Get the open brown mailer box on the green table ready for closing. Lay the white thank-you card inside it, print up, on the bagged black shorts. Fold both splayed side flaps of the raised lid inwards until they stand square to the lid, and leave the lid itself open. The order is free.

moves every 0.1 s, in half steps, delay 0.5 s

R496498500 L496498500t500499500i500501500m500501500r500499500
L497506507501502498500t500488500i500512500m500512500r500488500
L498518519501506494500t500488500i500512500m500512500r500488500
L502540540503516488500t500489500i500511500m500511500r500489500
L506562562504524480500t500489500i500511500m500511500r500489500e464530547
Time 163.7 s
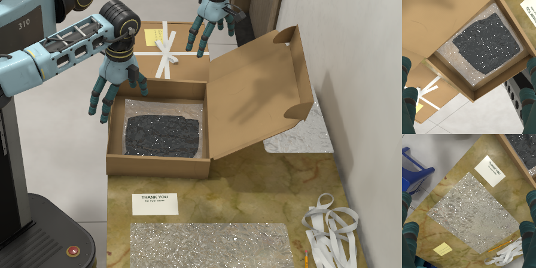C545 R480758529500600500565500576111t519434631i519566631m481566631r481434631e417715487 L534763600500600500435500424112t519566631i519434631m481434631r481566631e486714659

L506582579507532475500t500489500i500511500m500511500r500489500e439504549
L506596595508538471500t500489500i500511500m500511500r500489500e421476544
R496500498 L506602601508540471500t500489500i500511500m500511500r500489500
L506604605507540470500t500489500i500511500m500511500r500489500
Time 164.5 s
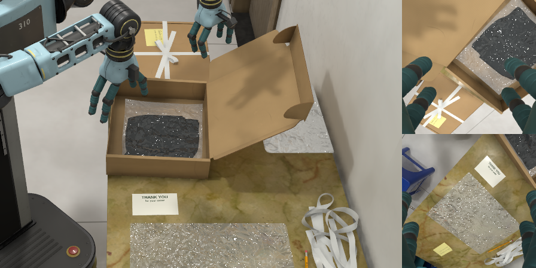C545 R480758529500600500565500576111t519434631i519566631m481566631r481434631e417715487 L537779615516599502422514439066t519540631i519458631m481458631r481542632e475716669

L507600608507540468500t500492498i500508498m500508498r500492498
L507592612509540469500t500499500i500502500m500502500r500498500
L507578621509542469500
L508562630509542469500
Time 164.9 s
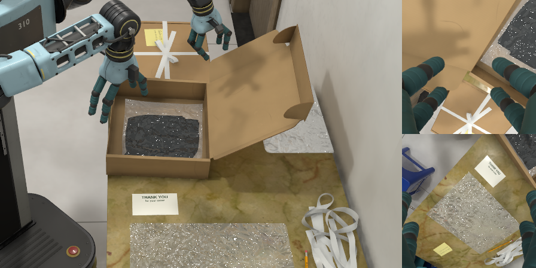C545 R480758529500600500565500576111t519434631i519566631m481566631r481434631e417716487 L539796631532595500415529457045t519530632i519470632m481470632r481530632e465712672

L512548632509538469500
L518540628508534471500
L526542605508528477500
L537552575505520485500
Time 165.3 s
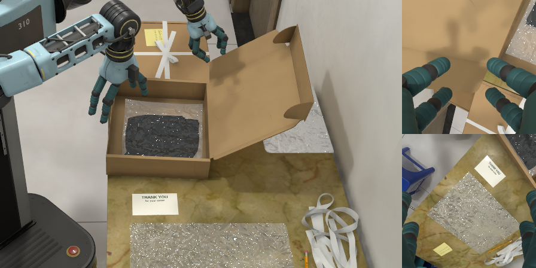C545 R480758529500600500565500576111t519434631i519566631m481566631r481434631e417716487 L542810647546589495413544476038t519527631i519473631m481473631r481527631e462712673

L546562544
L551568523502504495500
L548562510
L540550504
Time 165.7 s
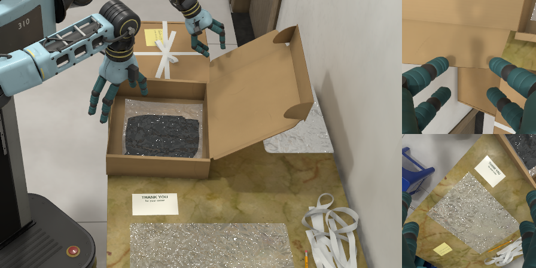C545 R480758529500600500565500576111t519434631i519566631m481566631r481434631e417716487 L544818666557581489418557494040t519528631i519472631m481472631r481528631e468711670

L526534501
hold
hold
hold
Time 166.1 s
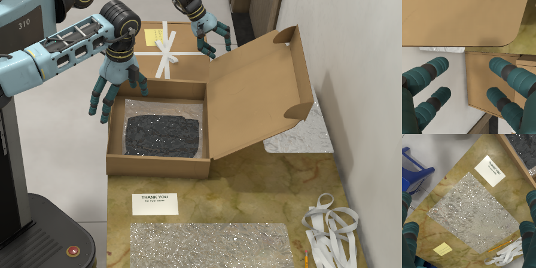C545 R480758529500600500565500576111t519434631i519566631m481566631r481434631e417716487 L551828671559579486420560499040t519528631i519472631m481472631r481528631e477720669

hold
hold
hold
hold
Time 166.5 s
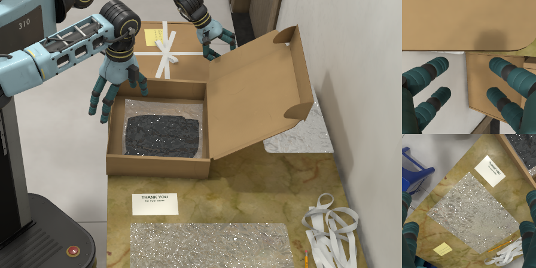C545 R480758529500600500565500576111t519434631i519566631m481566631r481434631e417716486 L555832671560579487420560499040t519528631i519472631m481472631r481528631e480725669

hold
L496496498
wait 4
L492494492
L489490486
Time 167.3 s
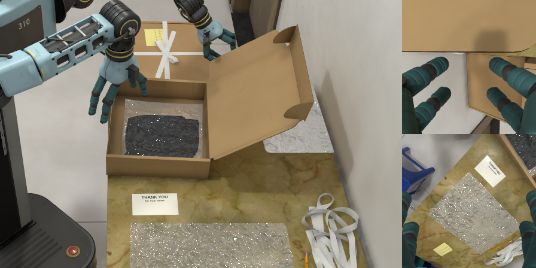C545 R480758529500600500565500576111t519434631i519566631m481566631r481434631e417716487 L555832671560579487420560499040t519528631i519472631m481472631r481528631e480725669

L483482475
L478474466
L474470456e455486522
L473470448e483470499
L476474446e513456475
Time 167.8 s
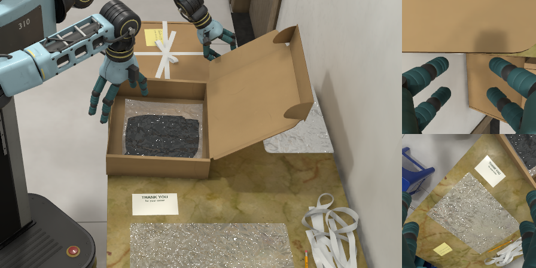C545 R480758529500600500565500576111t519434631i519566631m481566631r481434631e417716487 L555832671560579487420560499040t519528631i519472631m481472631r481528631e479724670

L480480447e536450457
L487486450e539460456
L490490458e534474463
L492494468e526482472
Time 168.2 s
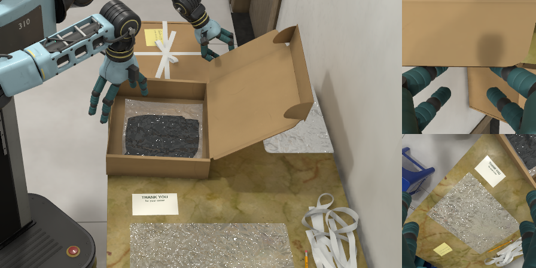C545 R480758529500600500565500576111t519434631i519566631m481566631r481434631e417716487 L552827665560579487421561499040t519528631i519472631m481472631r481528631e474722672

L493496477e519488478
Li500500499e513494486
hold
hold
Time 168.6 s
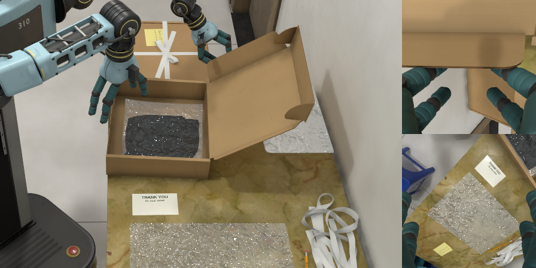C545 R480758529500600500565500576111t519434631i519566631m481566631r481434631e417715487 L550825658560579487420560499040t519528631i519472631m481472631r481528631e479715666

hold
Li500501500
hold
hold
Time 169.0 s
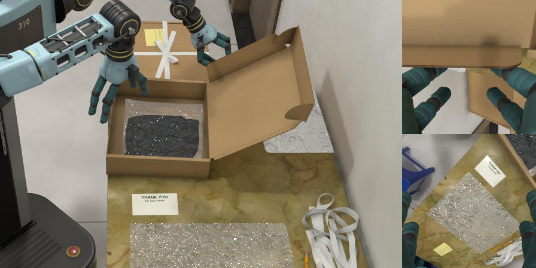C545 R480758529500600500565500576111t519434631i519566631m481566631r481434631e417716487 L549825655560579487420560499040t519528631i519472631m481472631r481528631e481713663

L498498495i500500501
L499498493
hold
L497496497498500499500e507500494
L495492502495500502500
L491486511491500505500e471506526
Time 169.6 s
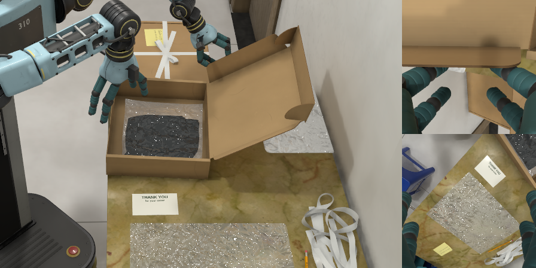C545 R480758529500600500565500576111t519434631i519566631m481566631r481434631e417716487 L549825655560579487420560499039t519528631i519472631m481472631r481528631e481713663

L485476520485498509500e454502534
L477468527484498511500e468484514
L471464531482496512500e495466482
L464456521480496515500e513448456
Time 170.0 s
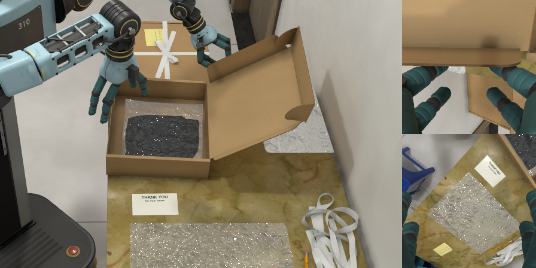C545 R480758529500600500565500576111t519434631i519566631m481566631r481434631e417715487 L549825655560579486420560498040t519528631i519472631m481472631r481528631e482712662

L456442507479496517500e517434437
L457438474482496516500e505432439
L469446436493496512500e490442454
L486462408502494505500e475464482
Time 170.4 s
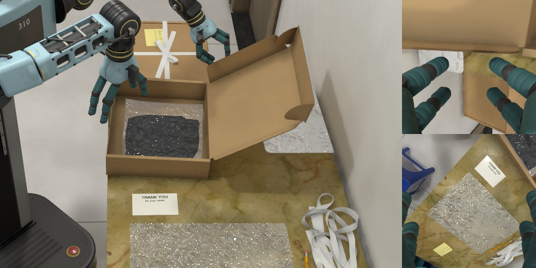C545 R480758529500600500565500576111t519434631i519566631m481566631r481434631e417716487 L547820658557580481418557493040t519528631i519472631m481472631r481528631e477710665

L501478398510494502500e457496527
L505488399513494501500e437544579
L509492397513494499500e438584601
L511492380516494498500e468606591
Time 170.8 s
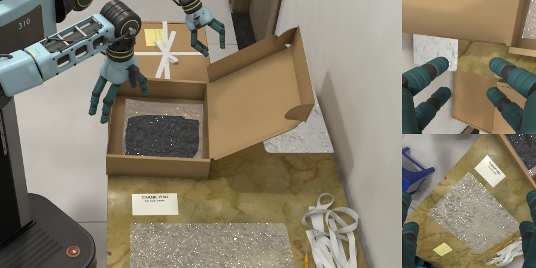C545 R480758529500600500565500576111t519434631i519566631m481566631r481434631e417715487 L541812656551582475414549486040t519528631i519472631m481472631r481528631e477700657

L517490363521494496500e516610557
L524486351524492495500
L527484346525492493500
L525484345523490493500
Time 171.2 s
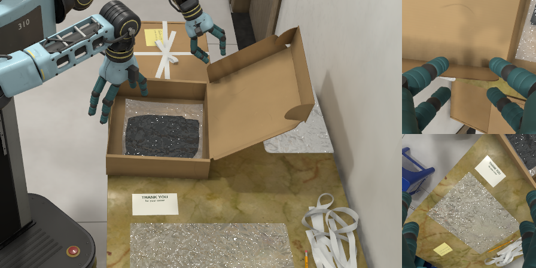C545 R480758529500600500565500576111t519434631i519566631m481566631r481434631e417715487 L542810642551584482414549486040t519528631i519472631m481472631r481528631e469703665

L522486346523490493500
L522486348523490493500
L522488348523490493500
L520488347524488495500e597678370
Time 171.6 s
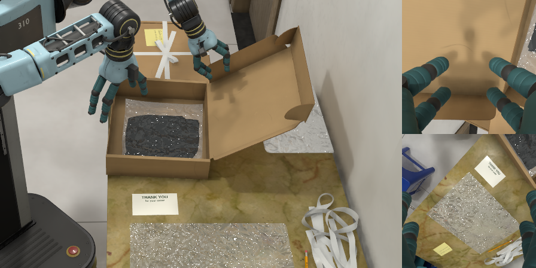C545 R480758529500600500565500576111t519434631i519566631m481566631r481434631e417716487 L546809621552585493415551489040t519528631i519472631m481472631r481528631e474720671

L519490344524488495500
L517492343526490496500
L516498341527492494500e557582307
L515506343527492494500e545540304
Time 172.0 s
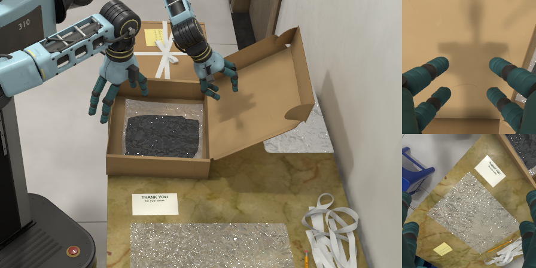C545 R480758529500600500565500576111t519434631i519566631m481566631r481434631e417716487 L550807598555584505417555492040t519528631i519472631m481472631r481528631e491743663

L516512345525492493500e534502305
L520520356525494493500e521474315
L526528376520496494500e507464330
L535542411516496494500e496462365
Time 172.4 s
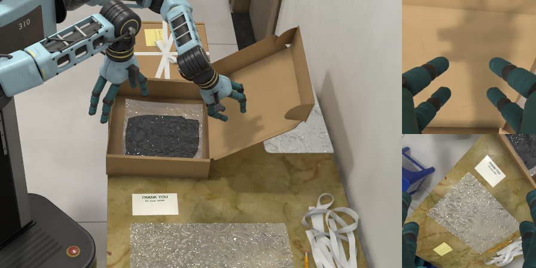C545 R480758529500600500565500576111t519434631i519566631m481566631r481434631e417715487 L554807575555582519418557493040t519528631i519472631m481472631r481528631e503764638

L546554446e489478397
L553564473e484492427
L554568491
L547560499
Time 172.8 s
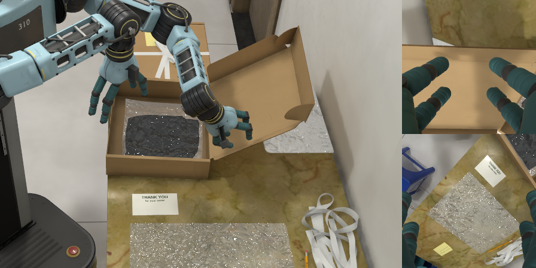C545 R480758529500600500565500576111t519434631i519566631m481566631r481434631e417715487 L557810552555578532419558497040t519528631i519472631m481472631r481528631e507764609

L536546503
L523528503
L511514505
hold
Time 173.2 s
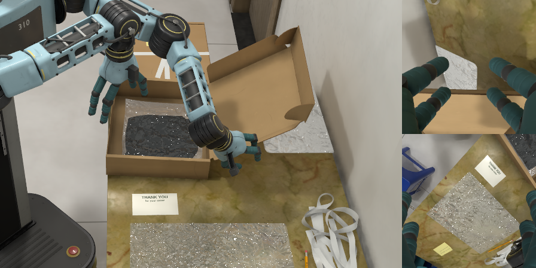C545 R480758529500600500565500576111t519434631i519566631m481566631r481434631e417715487 L564819545555575536420560498040t519528631i519472631m481472631r481528631e505761595

hold
hold
hold
hold
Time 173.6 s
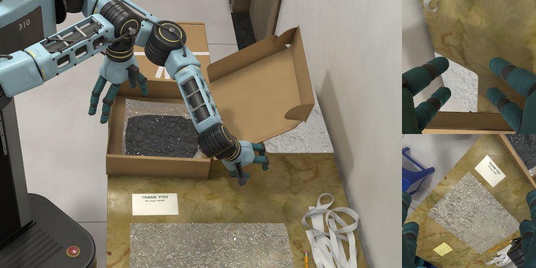C545 R480758529500600500565500576111t519434631i519566631m481566631r481434631e417715487 L569824545556575535420560498040t519528631i519472631m481472631r481528631e503763591

hold
L497498503
hold
hold
hold
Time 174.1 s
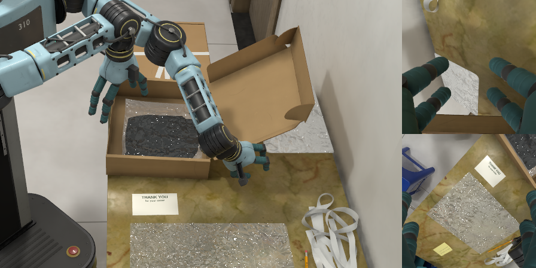C545 R480758529500600500565500576111t519434631i519566631m481566631r481434631e417715487 L569825545556575535420560498040t519528631i519472631m481472631r481528631e503763591

L492494508
L488490517
L482482527501502498500
L477474538
L473468545
L474468550
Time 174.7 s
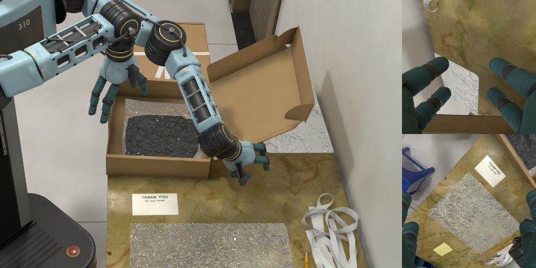C545 R480758529500600500565500576111t519434631i519566631m481566631r481434631e417715487 L569825546556575535420560498040t519528631i519472631m481472631r481528631e504763592

L475470550
L478476549
L484480546
L487486538
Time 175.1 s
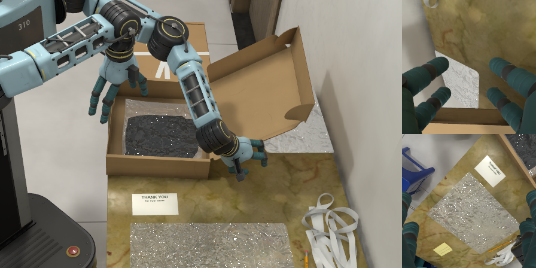C545 R480758529500600500565500576111t519434631i519566631m481566631r481434631e417715487 L567822549557575535421561499040t519528631i519472631m481472631r481528631e506762600

L492490529
L493494521
hold
L497496507
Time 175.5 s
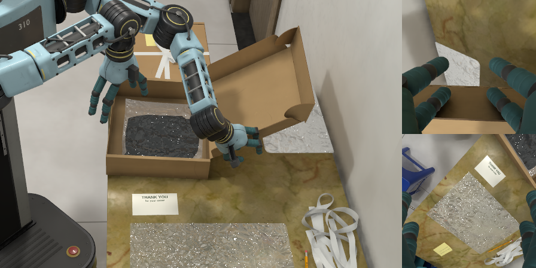C545 R480758529500600500565500576111t519434631i519566631m481566631r481434631e417715487 L564818557557575534421561500040t519528631i519472631m481472631r481528631e508760610

hold
hold
L497498501
hold
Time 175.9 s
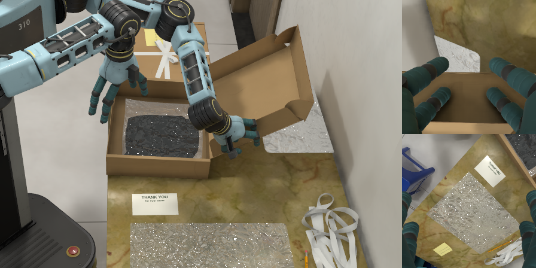C545 R480758529500600500565500576111t519434631i519566631m481566631r481434631e417715487 L563817561557575535421561499040t519528631i519472631m481472631r481528631e509759614

Lr500500499
Lt500498500i500502500m500502500r500498500
L498498495t500496499i500506499m500506499r500494499
L497496488t500488497i500518495m500518495r500482495
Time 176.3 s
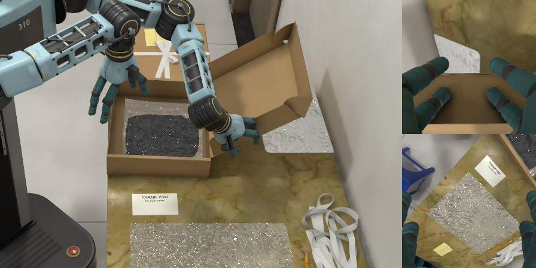C545 R480758529500600500565500576111t519434631i519566631m481566631r481434631e417715487 L563817562557575535421561499040t519528631i519472631m481472631r481528631e509759614

L488498473t500481494i500529489m500529489r500471489
L476502461498500499500t500483494i500525489m500525489r500475490
L453512453493502497500t500508503i500488504m500488504r500512504
L430524451490506493500
L404538455484508491500
L386550461483510488500t500505501i500491502
L376556465481512489500e491528496
